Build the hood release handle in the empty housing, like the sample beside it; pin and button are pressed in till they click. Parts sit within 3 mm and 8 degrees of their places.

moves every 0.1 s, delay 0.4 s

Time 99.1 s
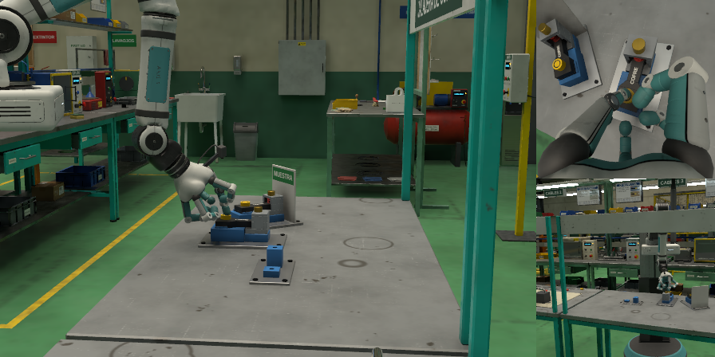C509 R473587665564571529451567444021t500498647i525492608m516522608r484522608l474492608e434440647

Rt500505498
Rt500505497
Rt500506497
R501504501
R501497500t500506496
R500484499t500506496
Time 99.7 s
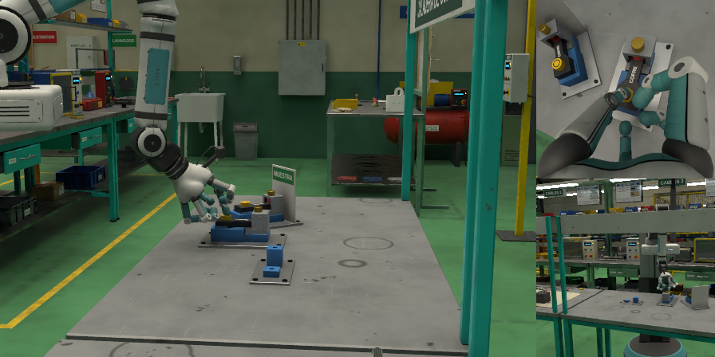C509 R473587664565571529451567445022t500497648i525492608m516522608r484522608l474492608e434441647

R498469498
R498458498t500498501
R498456498t500497502
R499462498t500497502
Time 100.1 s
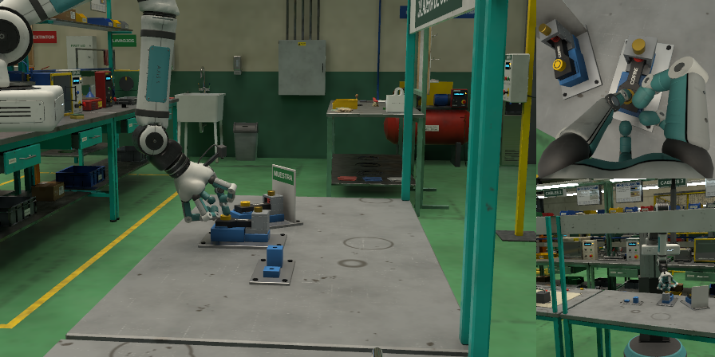C509 R473584665564572528450566444022t500503644i525492608m516522608r484522608l474492608e432437646

R499470498
R500480499t500499501
R500488499
R499494499
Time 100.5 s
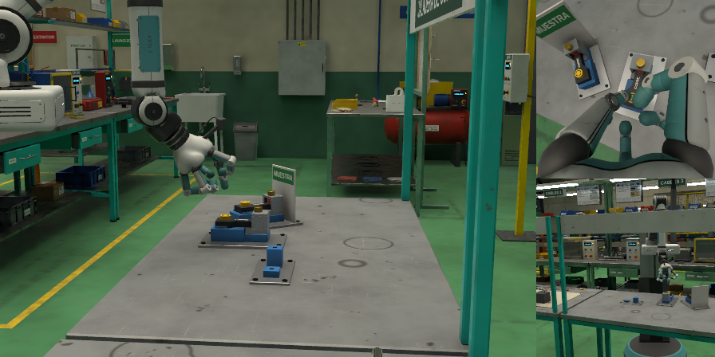C509 R473565664563572528450566444021t500501646i525492608m516522608r484522608l474492608e419421641

hold
hold
hold
Rt500495502i501500504m501500504r500501504l499500504
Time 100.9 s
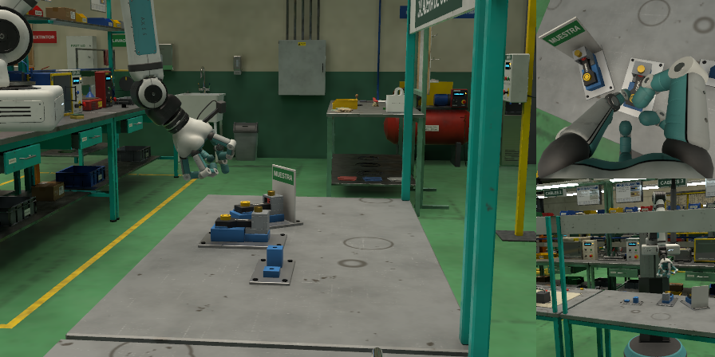C509 R473561664563572528450566444020t500500647i525492608m516522608r484522608l474492608e414416639

Rt500473508i509497521m506507521r495508521l491497521
Rt500442509i532489537m520527537r481527537l469489537
Rt500430501i547484533m529540532r471540533l453484533
Rt500443494i549484516m530542516r469541516l451484516
Rt500464490
Ri515495498m509512498r491512498
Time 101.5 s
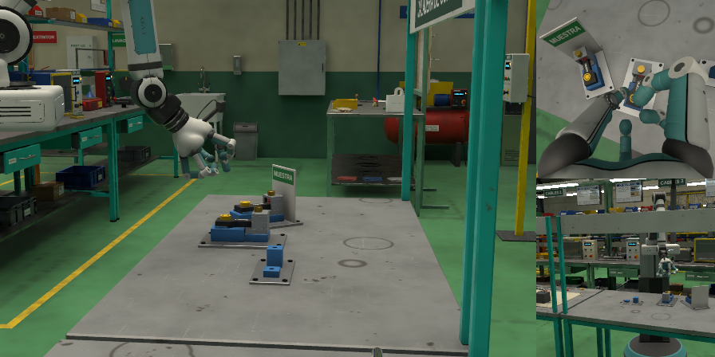C509 R473561664563572528450566444038t500483653i530490622m519526623r481526622l469490622e414416639

hold
Rl498499499
hold
hold
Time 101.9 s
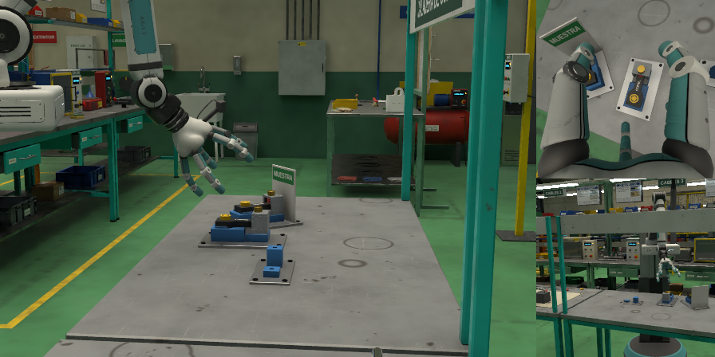C509 R473561664563572528450566444158t500414649i582473648m552571648r449570647l417473647e414416639

hold
hold
hold
hold
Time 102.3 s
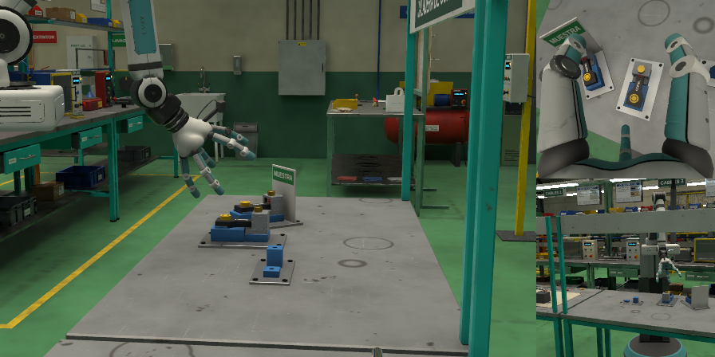C509 R473561664563572528450566444158t500410646i585472647m553572647r448572647l415472646e414416639

hold
hold
hold
hold
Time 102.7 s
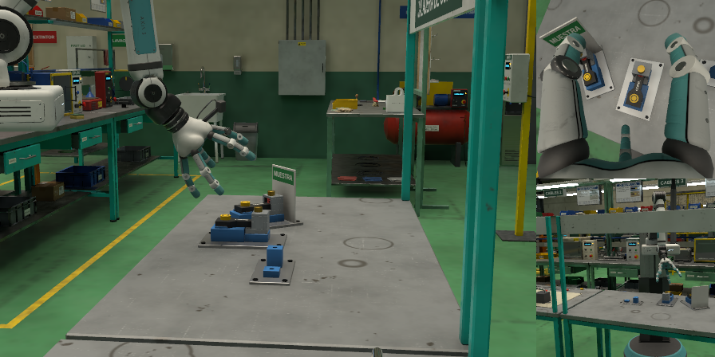C509 R473561664563572528450566444158t500410646i585472647m553572647r447572647l414472646e414416639

hold
hold
hold
hold
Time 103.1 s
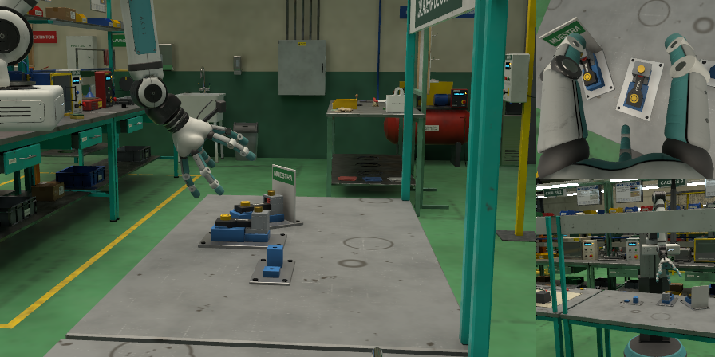C509 R473561664563572528450566444158t500410646i585472647m553572647r447572647l414472646e414416639

done
